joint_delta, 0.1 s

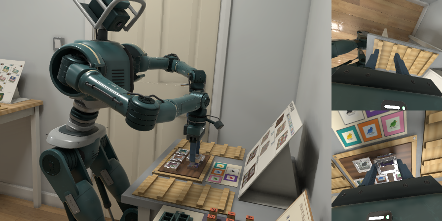R joints 73 21 -84 96 -106 91 -106, 438 -40 862, 1 1 -100, 0 -100 -1, 56. L joints 87 73 -94 125 -96 85 -37, 359 296 906, 0 1 -100, 100 1 0, 43. Torso joints 379. Base. Camera 648 -1158 1282, -28 93 -22, 95 30 6

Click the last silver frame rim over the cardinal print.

R492511495520478481510491
